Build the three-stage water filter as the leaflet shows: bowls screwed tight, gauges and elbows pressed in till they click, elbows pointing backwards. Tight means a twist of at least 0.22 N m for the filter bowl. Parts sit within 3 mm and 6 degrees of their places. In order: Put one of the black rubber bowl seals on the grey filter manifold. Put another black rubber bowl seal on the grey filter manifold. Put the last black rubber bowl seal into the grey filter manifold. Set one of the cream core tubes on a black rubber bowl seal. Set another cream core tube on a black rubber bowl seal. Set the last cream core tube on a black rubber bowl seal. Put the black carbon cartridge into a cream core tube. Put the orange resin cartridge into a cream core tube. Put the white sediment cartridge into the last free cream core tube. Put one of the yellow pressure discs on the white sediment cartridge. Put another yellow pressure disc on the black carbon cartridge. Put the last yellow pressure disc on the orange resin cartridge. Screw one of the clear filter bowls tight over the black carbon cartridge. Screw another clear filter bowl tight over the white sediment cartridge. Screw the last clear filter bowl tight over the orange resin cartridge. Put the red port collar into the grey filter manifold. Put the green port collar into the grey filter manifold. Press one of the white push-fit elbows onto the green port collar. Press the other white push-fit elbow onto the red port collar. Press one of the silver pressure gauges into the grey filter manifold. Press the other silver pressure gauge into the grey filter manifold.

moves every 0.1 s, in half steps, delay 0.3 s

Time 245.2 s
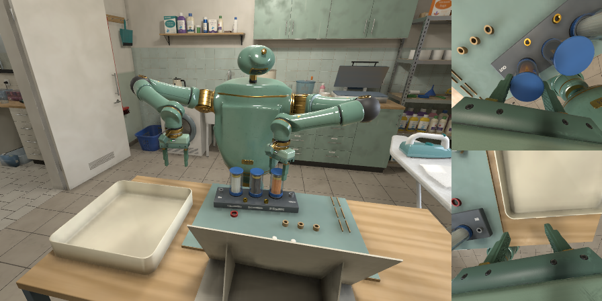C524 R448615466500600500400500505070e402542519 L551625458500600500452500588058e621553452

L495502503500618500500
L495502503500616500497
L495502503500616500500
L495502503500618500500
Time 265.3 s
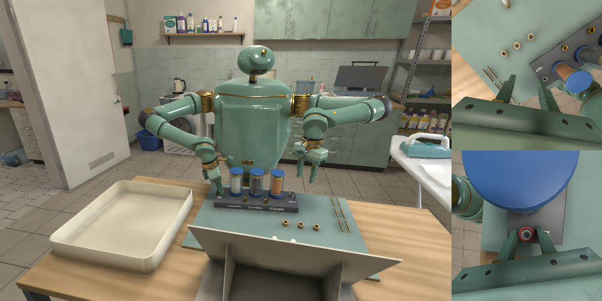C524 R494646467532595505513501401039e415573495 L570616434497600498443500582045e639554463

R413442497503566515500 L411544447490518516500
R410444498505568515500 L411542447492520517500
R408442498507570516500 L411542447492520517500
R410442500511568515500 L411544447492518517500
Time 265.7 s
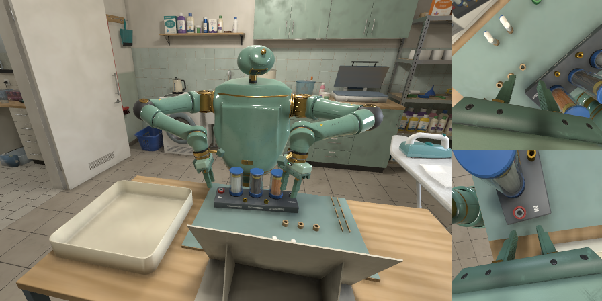C524 R481636466523597496479501402039e409565501 L551624423487599494455500589045e627560454

R412442501513568513500 L411544447492518517500
R414444501513566513500e492454535 L411542447492520517500e425544487
R430454503512556511500e496460528 L411542447494520519500e420544492
R450466503509540506500 L415540450494518519500
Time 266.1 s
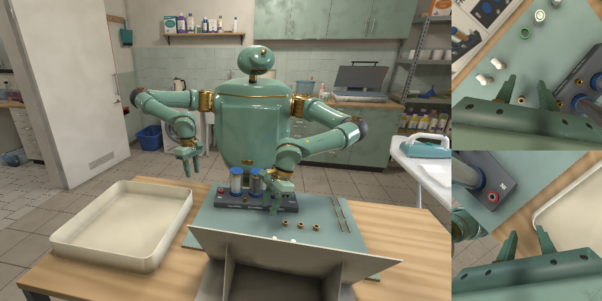C524 R462624466509599494434501425039e402554512 L532634411475596492468499595045e612570447

R473482502505522503500 L430534457495514515500
R489492502 L448524468495510511500
L471514483
hold
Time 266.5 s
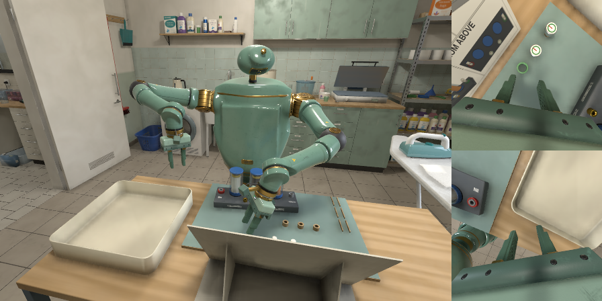C524 R448616466502600499412501453039e401547519 L513643400462592494482499598045e594580446

hold
hold
L504520499500502500500
R500500500 L508540500
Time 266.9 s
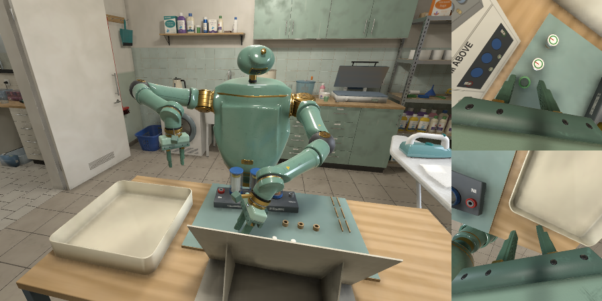C524 R448615466501600500411501454039e401546520 L508645397458591494485500599045e586584446

L506542501
L502530500
L500516500
hold
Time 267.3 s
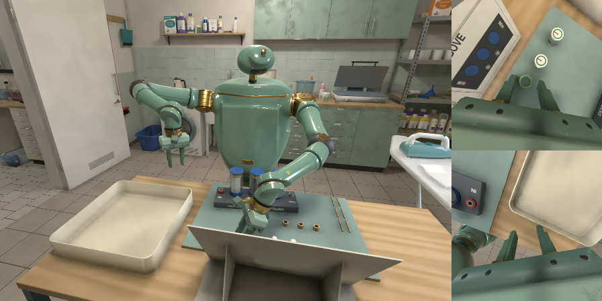C524 R448615466501600500411501454039e401546519 L509651397458591494486500599045e585586447

hold
hold
L502500500500498500480
hold
L502498502500500500500
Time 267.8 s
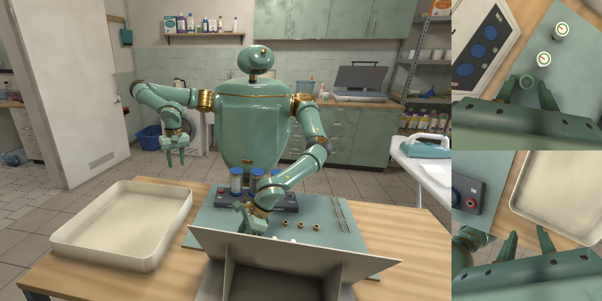C524 R448615466501600500411501454039e401546519 L509654397458591494486500599045e584589448

hold
L502486502
L505464505500502500495
L520446521500508500500
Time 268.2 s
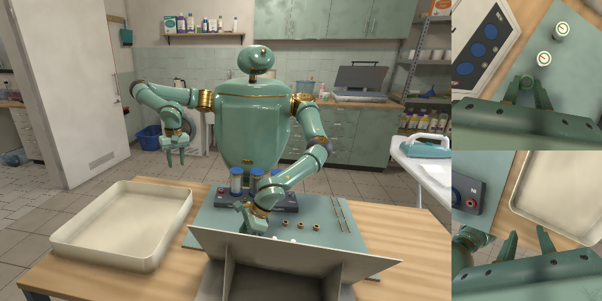C524 R448615466501600500411501454039e401546519 L509654397458591494486500599029e585589448

L541440544500518500500
L558444560500524500500e592468500
L565448566502526500500
L566452570502526498500
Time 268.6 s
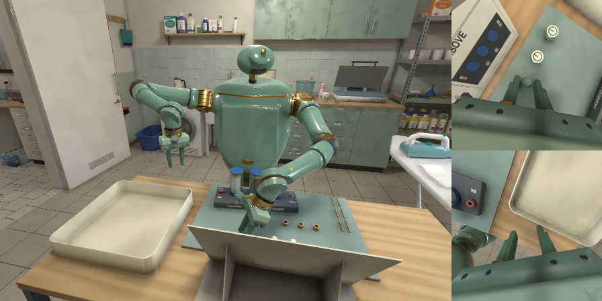C524 R448615466501600500411501454039e401546519 L512646400458591495490501599029e590585447

L564452570502526498500
L565452568502528498500
L567452568502528500500
L566454570502526500500
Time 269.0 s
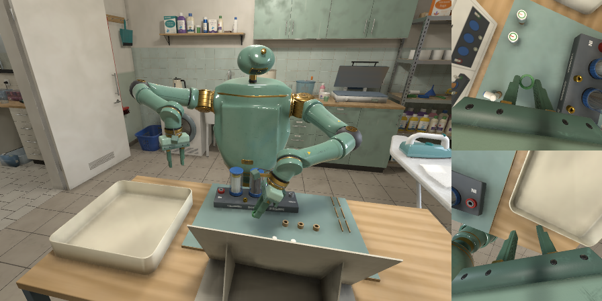C524 R448615466501600500411501454039e401546519 L526635414458591502508501600029e610579448

L566452570502528498500
L567452568502528498500
L567452568502526498500
L569456569500528498500
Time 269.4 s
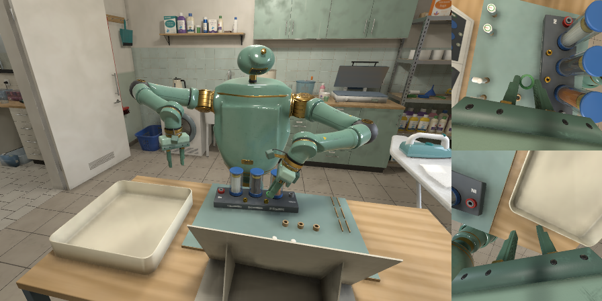C524 R448615466501600500411501454039e401546519 L540624429459590510527501596029e626574454

L570462571502530498500
L567486568502528498500
L561522565502524498500
L548558550502520500500
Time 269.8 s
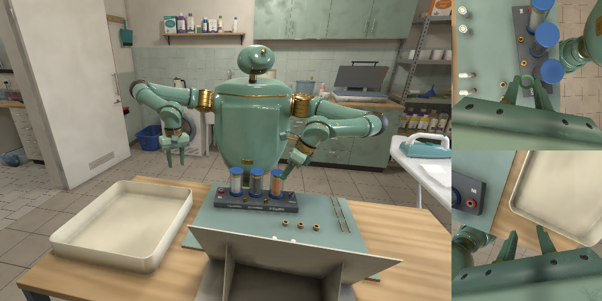C524 R448615466501600500411501454039e401546519 L554614444462591518545501589029e639569462

L526584529502512500500
L512586511e504524509
L503570503
L500544502498500500500
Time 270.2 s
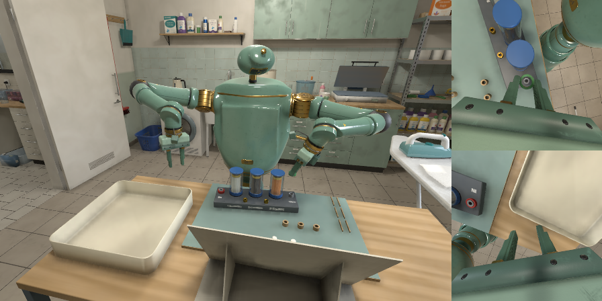C524 R448615466501600500411501454039e401546519 L566621455465590525559501581029e650570473

L500520502
hold
hold
hold
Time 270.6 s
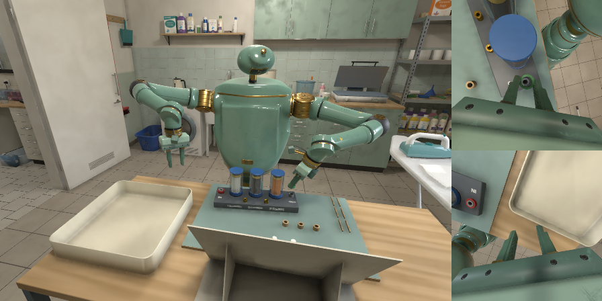C524 R448615466501600500411501454039e401546519 L566635456466591526560500580029e650575474

L504518499
L506536499
L504536501
L500526500
L498514502
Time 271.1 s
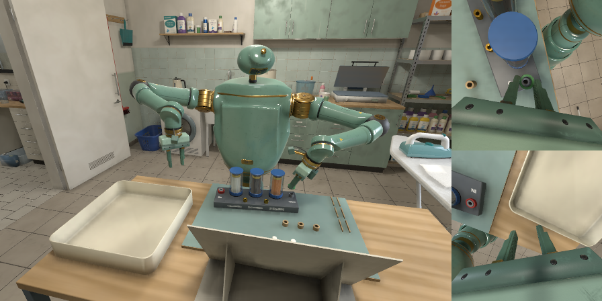C524 R448615466501600500411501454039e401546519 L567636456466591525560500580029e650576474

L497506503
L497504503
L498504502
L500508502
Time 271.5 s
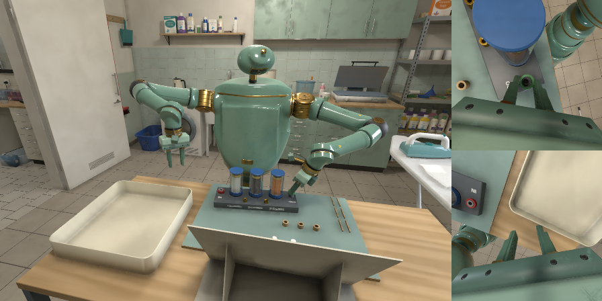C524 R448615466501600500411501454039e401546519 L567642456466591525560500580029e649578474

L502512500
L502516500
L500520500
L500518502
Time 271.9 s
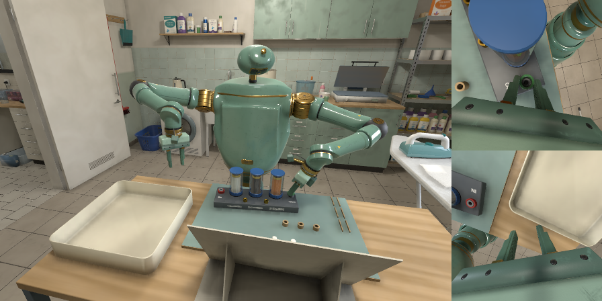C524 R448615466501600500411501454039e401546519 L567644456466591525560500580029e649579474

hold
hold
hold
L498490502
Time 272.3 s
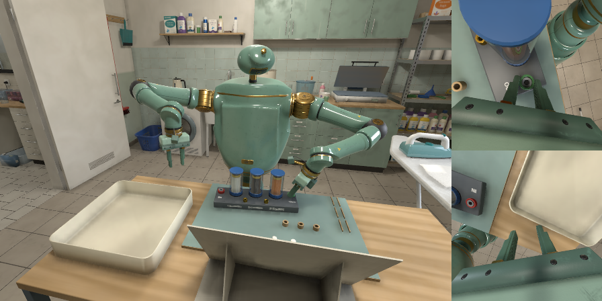C524 R448615466501600500411501454039e401546519 L567646456466591525560501580029e649580474

L498474502
L498460502
L500458502
L502462500
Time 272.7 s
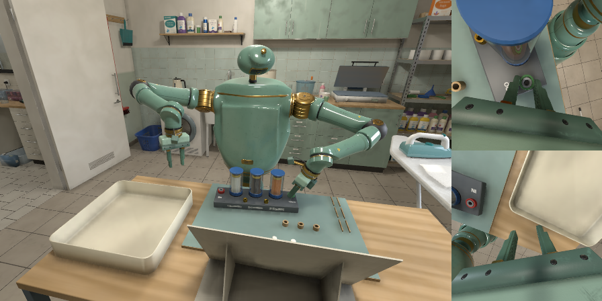C524 R448615466501600500411501454039e401546519 L567646456466591525560500580029e649580474

L504468501
L502482502
hold
L500498500
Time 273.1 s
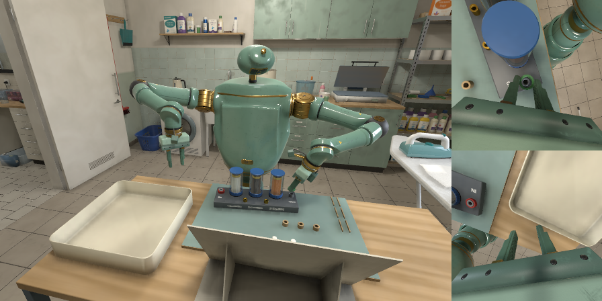C524 R448615466501600500411501454039e401546519 L567637456466591525560500580029e650576474

hold
L500498500502500502500
L500494500506494510500
L500494502511488517500
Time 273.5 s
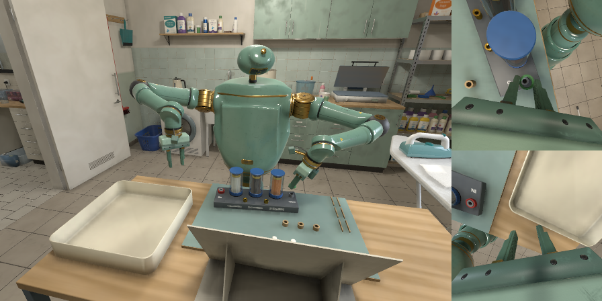C524 R448615466501600500411501454039e401546519 L567635456466591525560500580029e650575474

L500510502513486517500
L500526500511490515500
L500522498506494510500
L500508500
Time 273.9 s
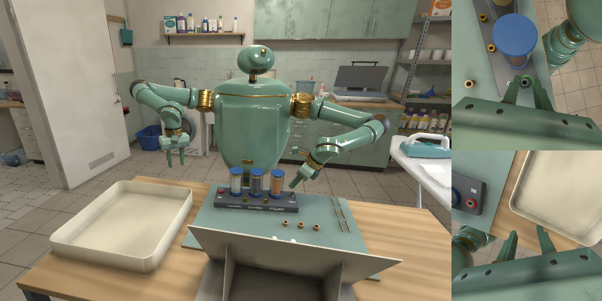C524 R448615466501600500411501454039e401546519 L567635456457586528555500583029e652575476

hold
hold
L502514500
L502528498
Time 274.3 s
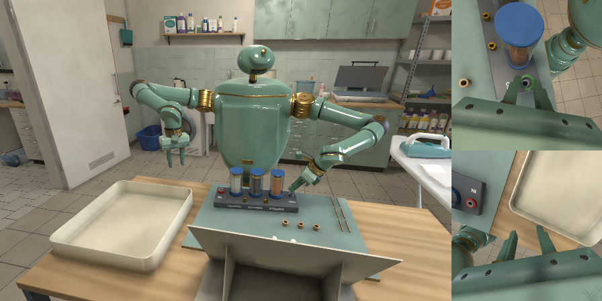C524 R448615466501600500411501454039e401546519 L567638456452582529552500585029e653577478

L500524500
L496512501
L495506503
L497504503
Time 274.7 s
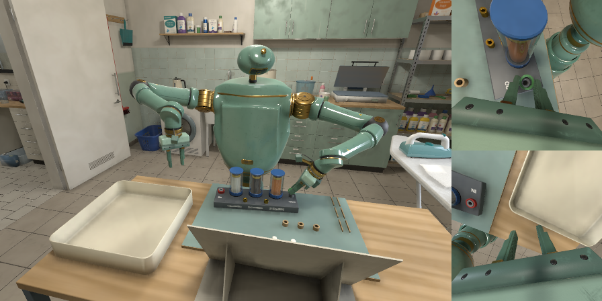C524 R448615466501600500411501454039e401546519 L567642456452582530552500585029e653578478

L500508502
L500512502
hold
hold
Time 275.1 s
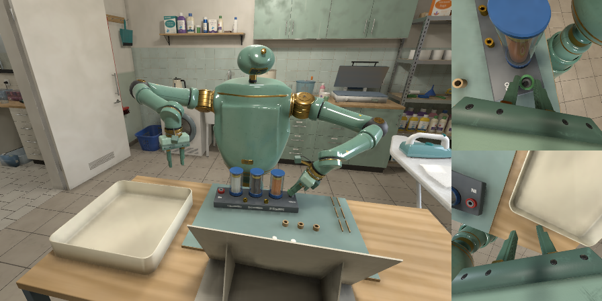C524 R448615466501600500411501454039e401546519 L567643456452583529552500586029e652579478

hold
L502502500
L502496500
L500494502
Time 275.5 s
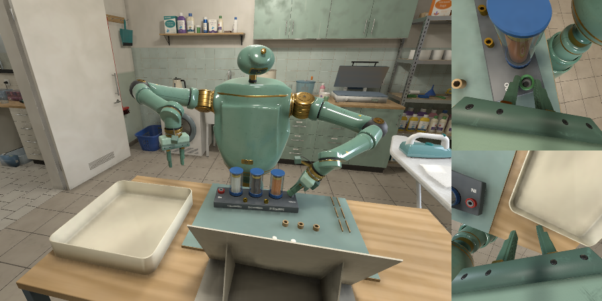C524 R448615466501600500411501454039e401546519 L566644456451582529552500585029e652579478

L497496503
L497500503
L498506502
L500508500
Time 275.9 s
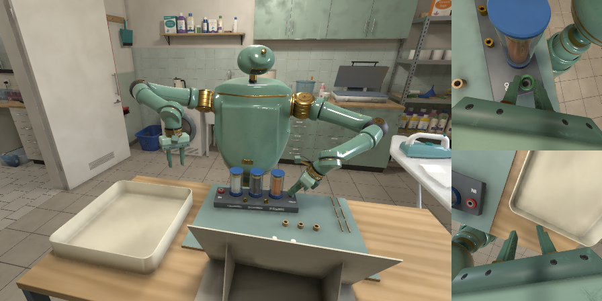C524 R448615466501600500411501454039e401546519 L566643457452583529552500585029e652579478

L500508500
hold
hold
L502502500
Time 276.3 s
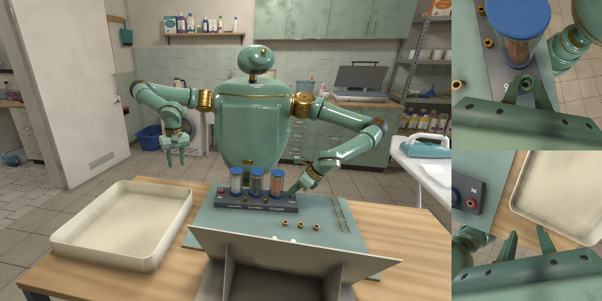C524 R448615466501600500411501454039e401546519 L566644457451582529552500585029e652580478

L502494500
L504494499
L505496497
L502502498
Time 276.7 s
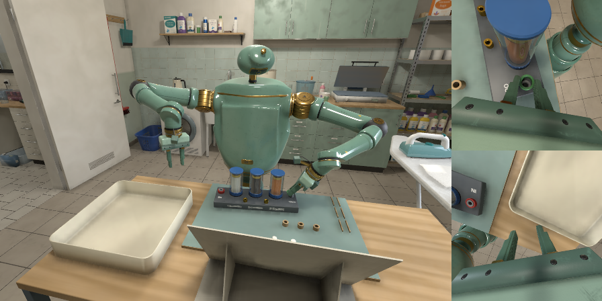C524 R448615466501600500411501454039e401546519 L566644457452582529552500585029e652580478

L500506500
L500508500
L500506500
L500506502
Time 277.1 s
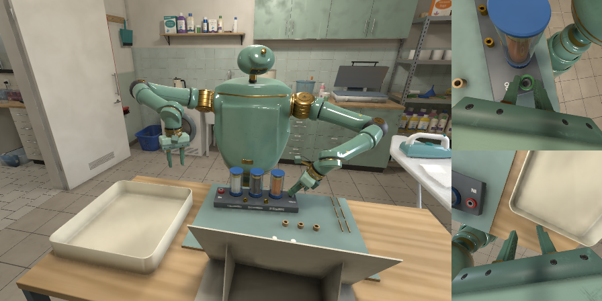C524 R448615466501600500411501454039e401546519 L567643456452583529552500585029e652579478

L500502502
hold
hold
hold
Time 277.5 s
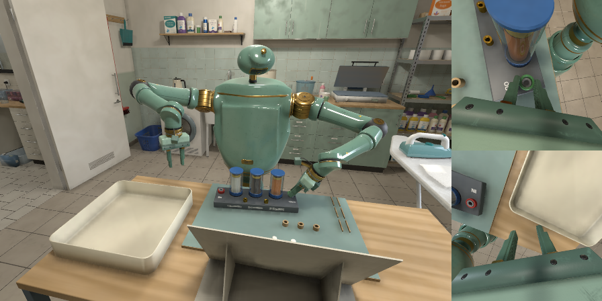C524 R448615466501600500411501454039e401546519 L567645456452583529552500585029e652580478

L500508502
L500518502
L498514502
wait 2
L498488502
